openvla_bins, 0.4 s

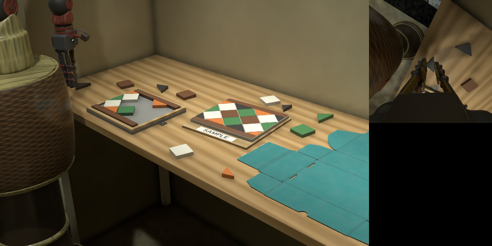R -412 -158 1818, 4 90 44, 28 -43 86, 21. Base. Camera 709, -5 -90 -43

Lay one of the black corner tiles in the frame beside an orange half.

172 139 100 132 216 169 22 128 128 128
